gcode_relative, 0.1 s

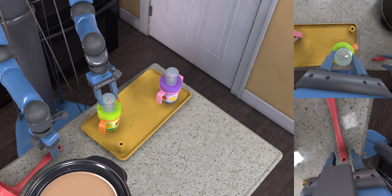R 497 -296 39, 0 0 -100, -99 -15 0, 50. L 547 -47 161, 31 -5 -95, -17 -99 0, 50. Base. Camera 1183 -583 1157, -41 49 -77, 73 68 4

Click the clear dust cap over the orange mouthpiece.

T2 G91 G1 X0.0 Y0.0 Z4.0 A0.0 B0.0 C0.0 S38.3
